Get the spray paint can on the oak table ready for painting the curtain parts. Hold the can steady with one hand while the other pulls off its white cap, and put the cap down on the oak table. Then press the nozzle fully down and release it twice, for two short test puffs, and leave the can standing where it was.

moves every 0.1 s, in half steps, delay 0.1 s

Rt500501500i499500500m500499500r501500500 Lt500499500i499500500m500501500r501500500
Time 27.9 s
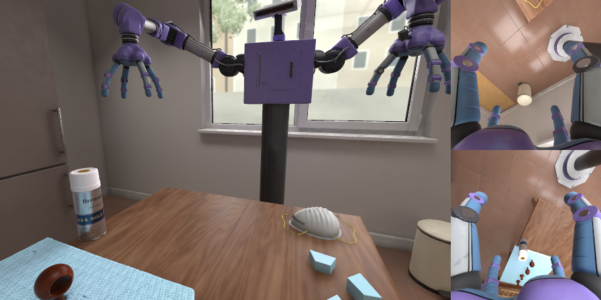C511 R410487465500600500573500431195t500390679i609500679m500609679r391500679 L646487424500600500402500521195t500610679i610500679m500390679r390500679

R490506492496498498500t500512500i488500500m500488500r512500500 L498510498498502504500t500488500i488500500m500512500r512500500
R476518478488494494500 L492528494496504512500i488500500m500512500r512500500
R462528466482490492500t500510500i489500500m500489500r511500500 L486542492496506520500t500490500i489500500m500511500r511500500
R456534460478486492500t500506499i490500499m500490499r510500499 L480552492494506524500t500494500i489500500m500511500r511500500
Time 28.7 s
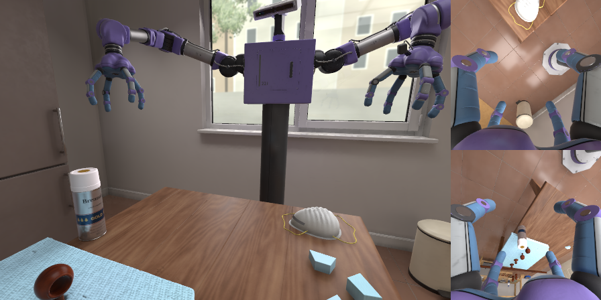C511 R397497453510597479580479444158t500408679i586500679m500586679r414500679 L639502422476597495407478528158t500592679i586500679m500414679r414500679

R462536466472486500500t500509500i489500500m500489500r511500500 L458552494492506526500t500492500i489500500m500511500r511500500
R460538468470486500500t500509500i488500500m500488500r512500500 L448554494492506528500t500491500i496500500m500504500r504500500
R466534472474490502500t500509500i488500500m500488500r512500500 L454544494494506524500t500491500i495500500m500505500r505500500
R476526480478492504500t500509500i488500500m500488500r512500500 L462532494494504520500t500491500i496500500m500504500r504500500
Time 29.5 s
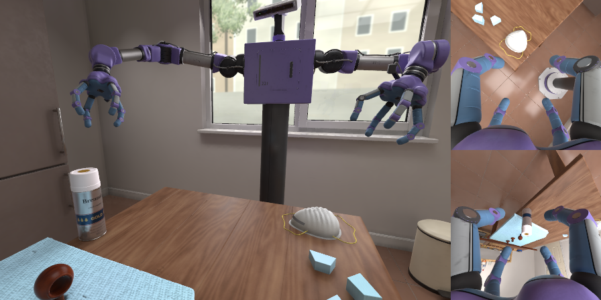C511 R385509441515584448588465468110t500433679i563500679m500563679r437500679 L621518419445582489421452539122t500574679i567500679m500433679r433500679

R480524480478494506500t500504500i499500500m500499500r501500500 L436538486494504524500t500498499
R480524482478494508500t500507499i490500498m500490498r510500498 L432540482492504526500t500498500i502500500m500498500r498500500
R482520482476496510500t500516497i480500495m500480495r520500495 L434536480492504524500t500499500
R482520482476496510500t500502500i502500500m500502500r498500500 L438532480494504522500
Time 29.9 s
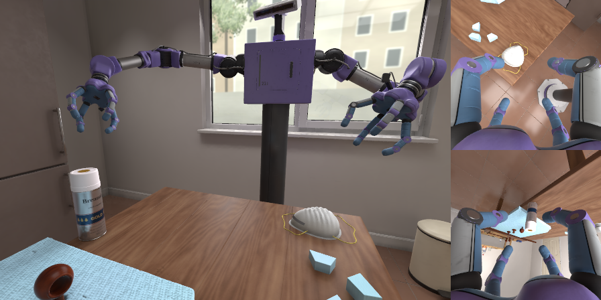C511 R380514437513576436591466478091t500442678i552500677m500552677r448500677 L608525415431571487432441544124t500572679i572500679m500428679r428500679

R482520482474496510500i509500502m500509502r491500502 L436528478494504520500
R482520482474498512500 L434530474494502520500
R484520482474500514500 L428528472494504520500
R484520480472500518500 L422528468494504520500
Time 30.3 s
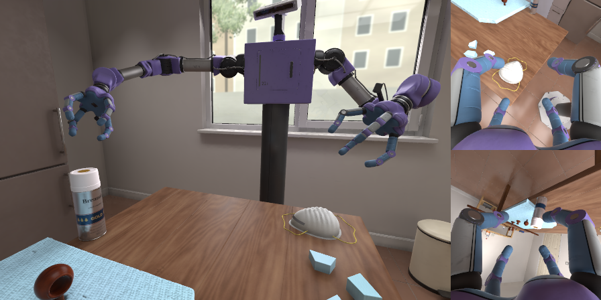C511 R377517433508564424594471486102t500439679i561500679m500561679r439500679 L593531410420559487443433548124t500572679i572500679m500428679r428500679

R486518480472502518500 L420528466496504520500
R488516484474506518500 L424524468496504516500
R490512486478508518500 L428520472496506514500
R492510488478508520500 L424518470496506512500
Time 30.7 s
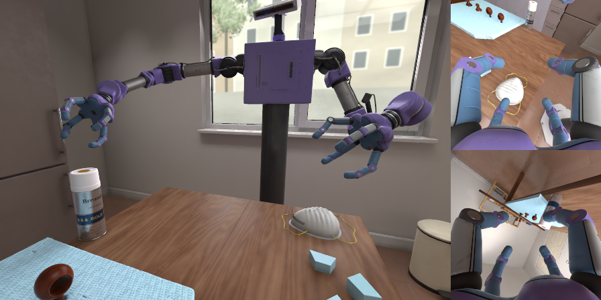C511 R374520429498550413597481487102t500439679i561500679m500561679r439500679 L577536403413547489455428553124t500572679i572500679m500428679r428500679

R494512488478512524500 L414518468496506512500
R494512488480516526500 L406518466496508512500
R498508488482516524500 L404516466494510512500
R500504488486518524500 L402514468494510510500
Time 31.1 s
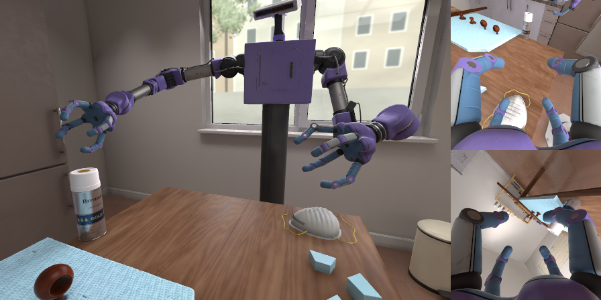C511 R372522426483535408598496480102t500439679i561500679m500561679r439500679 L557539396408538494465426558124t500572679i572500679m500428679r428500679

R504504490488520522500 L402512470494510508500
R508502488494520520500 L402510472494510506500
R512504488500522520500 L400510472494510504500
R520502484506524520500 L400508474492510502500
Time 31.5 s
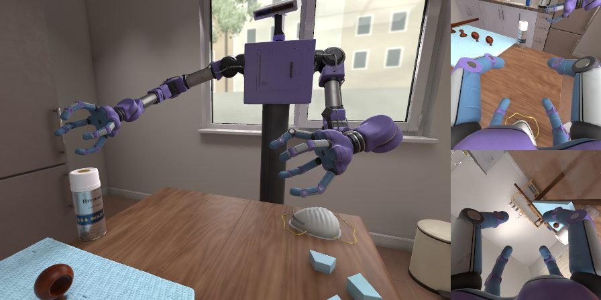C511 R372522424467527410594508468102t500439679i561500679m500561679r439500679 L538541391406533500474427563124t500572679i572500679m500428679r428500679

R530502478512524520500 L400506478492510500500
R538498470520520518500 L400508480492510498500
R546492462528516514500 L400508482490512496500
R548488456532508510500 L412508486490512494500
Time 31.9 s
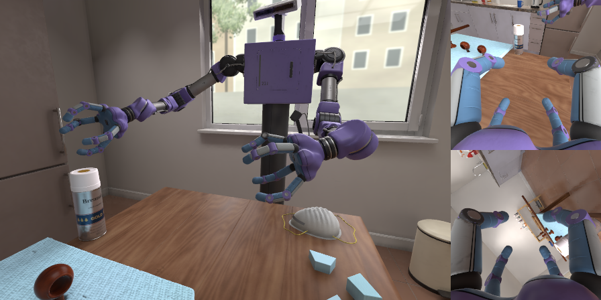C511 R378522420449531420586525456102t500439679i561500679m500561679r439500679 L516543387406533507481430569124t500572679i572500679m500428679r428500679

R546486450534502506500 L434506490492508494500
R540486446536496502500 L462504492494504494500
R536486442536490500500 L486502494
R530490440534488498500
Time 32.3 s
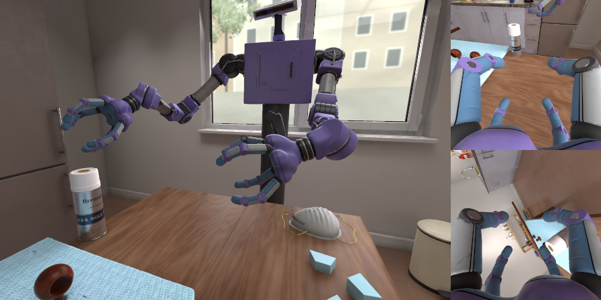C511 R388520408449551431585540467102t500439679i561500679m500561679r439500679 L503544385408537511483435574124t500572679i572500679m500428679r428500679

R526494440534486496500 L502502500
R522498440534486494500
R522504444532484494500
R522510446530484492500
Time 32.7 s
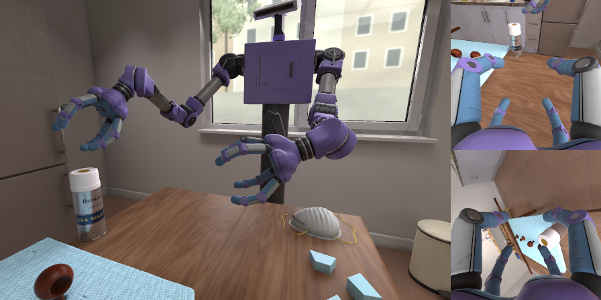C511 R394520395459568440590542487102t500439679i561500679m500561679r439500679 L503544385408537510482435574124t500572679i572500679m500428679r428500679

R524514450530484490500
R526516456532486488500
R530520460532486488500
R534522466530484488500
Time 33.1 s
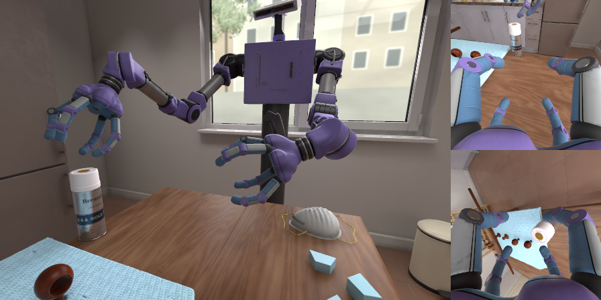C511 R399524387470582451593537504102t500439679i561500679m500561679r439500679 L503544385408537510482435574124t500572679i572500679m500428679r428500679

R538522472530484488500
R534520482526488490500
R528516488520490492500
R518510496514494496500
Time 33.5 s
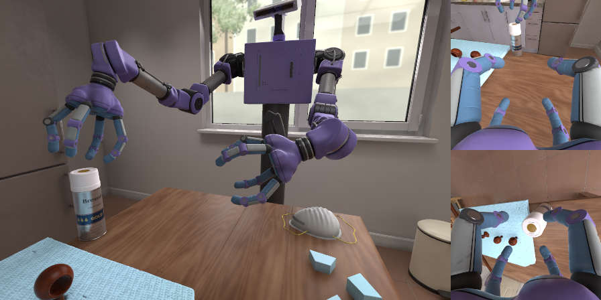C511 R407529382483593468594525523102t500439679i561500679m500561679r439500679 L503544385408537510482435574124t500572679i572500679m500428679r428500679

R508502498506498498500
hold
hold
hold
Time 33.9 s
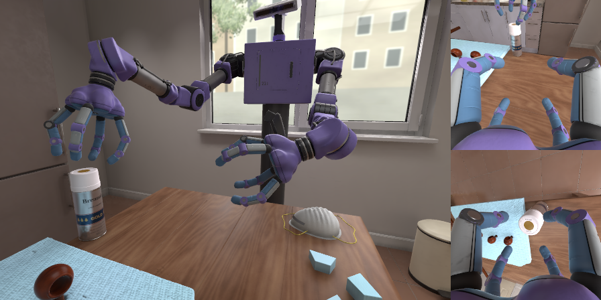C511 R409529382484594470594524524102t500439679i561500679m500561679r439500679 L503544385408537510482435574124t500572679i572500679m500428679r428500679

R494520498
R488542498
R490560498
R496568500t500505500i495500500m500495500r505500500
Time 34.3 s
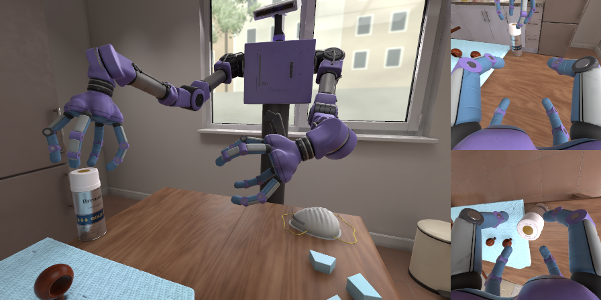C511 R407537382484594470594524524102t500439679i561500679m500561679r439500679 L503544385408537510482435574124t500572679i572500679m500428679r428500679

R500574500
R500572500t500505500i495500500m500495500r505500500
R500562500t500501500i499500500m500499500r501500500
R500548500t500507499i489500498m500489498r511500498
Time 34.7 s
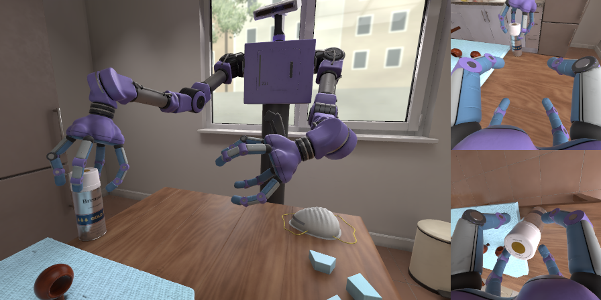C511 R407550382484594470594524524093t500444679i557500679m500557679r443500679 L503544385408537510482435574124t500572679i572500679m500428679r428500679

R502526500t500503500i497500500m500497500r503500500
Rt500509498i488500497m500488497r512500497
R500500500t500499501i502500501m500502501r498500501
Rt500504501i496500501m500496501r504500501
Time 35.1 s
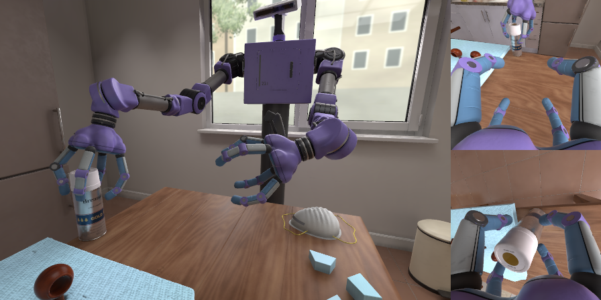C511 R407555382484594470594524524077t500451678i548500677m500548677r452500677 L503544385408537510482435574124t500572679i572500679m500428679r428500679

Rt500510501i491500501m500491501r509500501
Rt500512500
Rt500512500i488500500m500488500r512500500
Rt500504498i493500497m500493497r508500497
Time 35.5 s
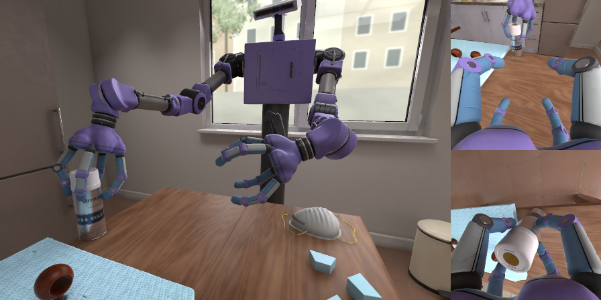C511 R407555382484594470594524524064t500459679i541500679m500542679r457500679 L503544385408537510482435574124t500572679i572500679m500428679r428500679

Rt500513493i481500491m500479490r522500490
Rt500522488i469500483m500467482r534500482
Rt500523489i469500484m500467483r534500483
hold
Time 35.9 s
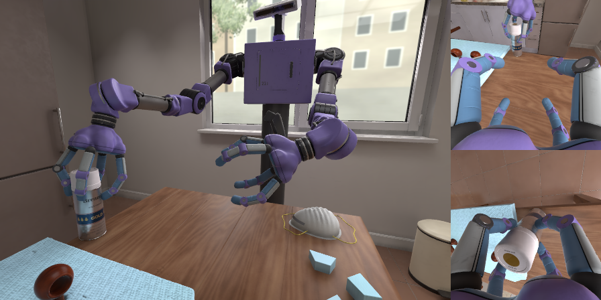C511 R407555382484594470594524524060t500460678i539500678m500540678r459500678 L503544385408537510482435574124t500572679i572500679m500428679r428500679

Rt500521490m499468484
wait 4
R500496498
hold
hold
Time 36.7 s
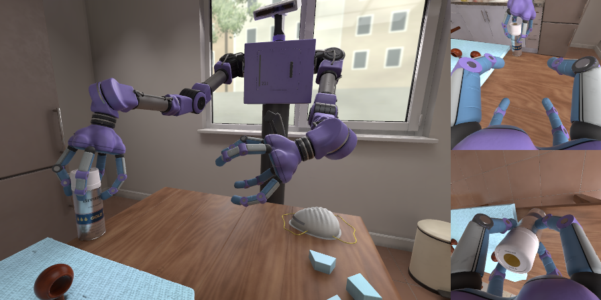C511 R407555382484594470594524524060t500460678i539500678m500540678r459500678 L503544385408537510482435574124t500572679i572500679m500428679r428500679

hold
R504474500
R512452498500500498500
R540448494496500492500
R572460492494502484500
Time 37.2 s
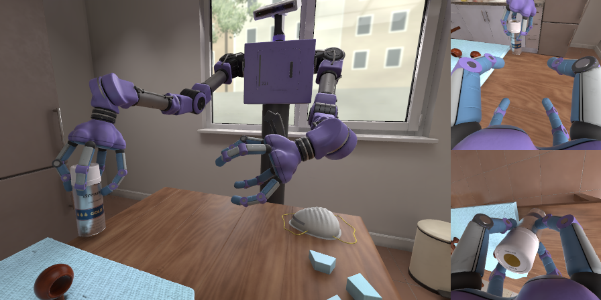C511 R408550381484594470594524524060t500460678i539500678m500540678r459500678 L503544385408537510482435574124t500572679i572500679m500428679r428500679

R594478492496502480500
R600490494496502478500
R602498498496500476500
R604496502496500476500 L500500500
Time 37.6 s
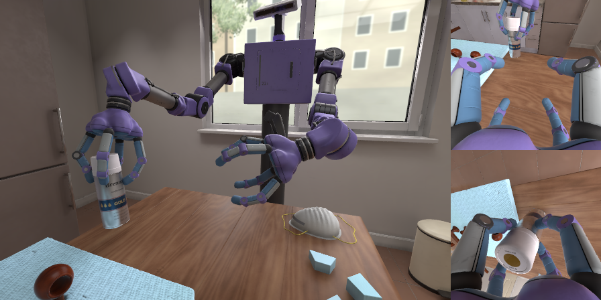C511 R426545380495594466597513522060t500460678i539500678m500540678r459500678 L503544385408537510482435574124t500572679i572500679m500428679r428500679

R604492506496500476500
R604490510498500476500
R602488516498498476500
R602488520498496476500
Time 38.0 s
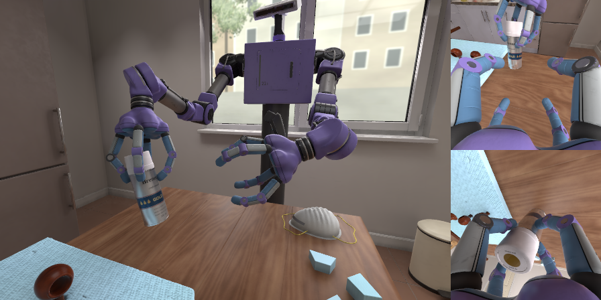C511 R448544381510593463598498521060t500460678i539500678m500540678r459500678 L503544385408537510482435574124t500572679i572500679m500428679r428500679

R600486524500496476500
R594484526502496478500
R576486524502498482500
R554488518500498486500
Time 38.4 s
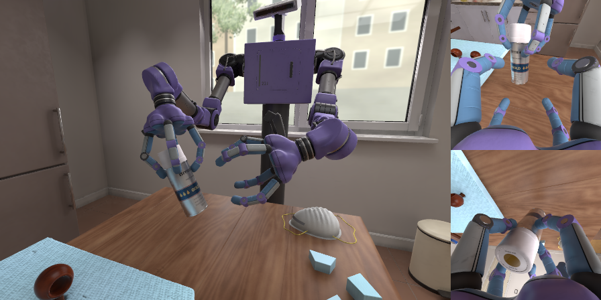C511 R470541386525590463596483523060t500460678i539500678m500540678r459500678 L503544385408537510482435574124t500572679i572500679m500428679r428500679

R528494510i470501484m498468483
hold
hold
R500498500
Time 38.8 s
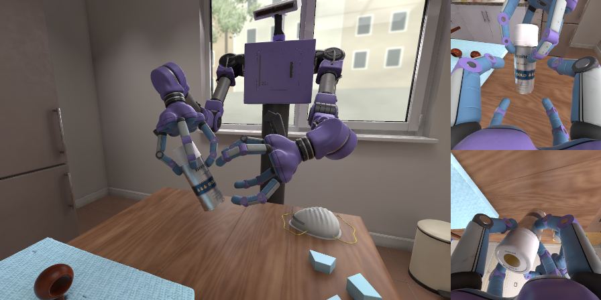C511 R477539388530588463595478523060t500461678i539500677m500540678r459500678 L503544385408537510482435574124t500572679i572500679m500428679r428500679

R500498500500498498500
hold
L492506500
L478514502
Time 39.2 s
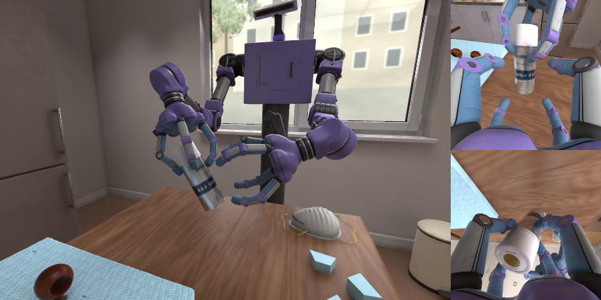C511 R477539388531588463594477524060t500461678i539500677m500540678r459500678 L503544385408537510482435574124t500572679i572500679m500428679r428500679

L462522504
L450528506
L448532506t500497500i496500500m500504500r504500500
L452530504t500491499i488500499m500512499r512500499
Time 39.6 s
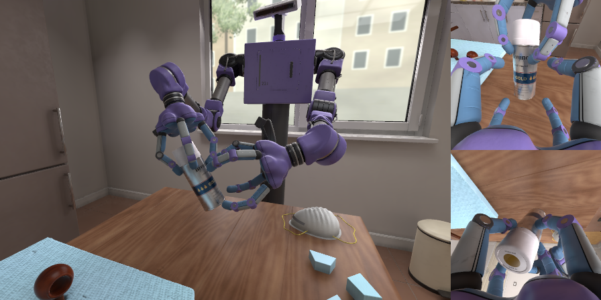C511 R477539388531588463594477524060t500461678i539500677m500540678r459500678 L496549386408537511483435574124t500572679i572500679m500428679r428500679

L462524502t500496499i494500499m500506499r506500499
L472516504t500501500i502500500m500498500r498500500
L484510502
hold
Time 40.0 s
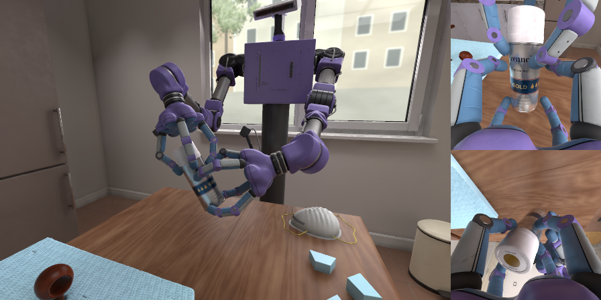C511 R477539388531588464594477524060t500461678i539500677m500540678r459500678 L488554387408537511483435574112t500567678i565500678m500435678r435500678

hold
hold
Lt500488500i488500500m500512500r512500500
hold
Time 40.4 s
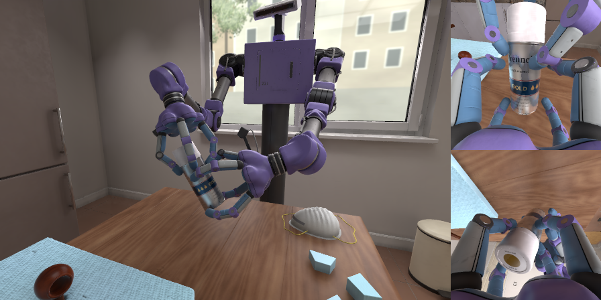C511 R477539388531588463594477524060t500461678i539500677m500540678r459500678 L487554387408537510482435574119t500569679i569500679m500431679r431500679

Lt500488500i488500500m500512500r512500500
Lt500488500i488500500m500499500r512500500
Lt500492500i497500500m500501500r508500500
Lt500492498i487501497m499516497r512500497
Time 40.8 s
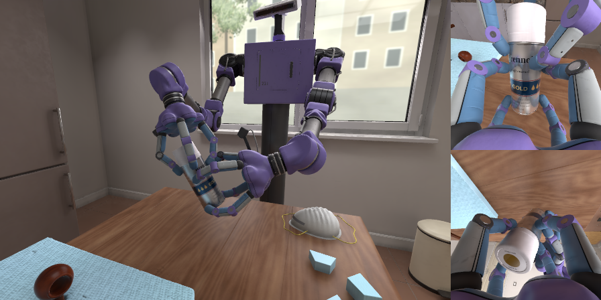C511 R477539388531588464594477524060t500460678i539500677m500540678r459500678 L487554387408537510483435574097t500555680i557499680m501438679r447500679

Lt500483494i473502491m499533491r522500492
Lt500476490i462502485m499542485r532499487
L500500500500500500500t500476491i465504487m496535487r530496488
Lt500476491i469509489m491530489r526492490
